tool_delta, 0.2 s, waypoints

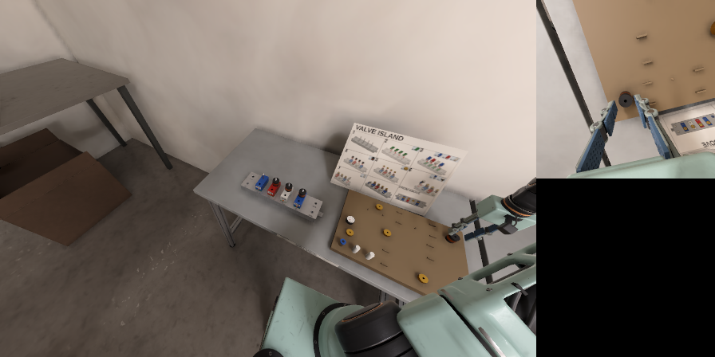R 714 633 267, 0 100 0, -88 0 48, 40. Base. Head 24 50. Camera 694, 0 77 64, 100 0 0

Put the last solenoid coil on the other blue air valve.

R499499519500500500500 B500500500
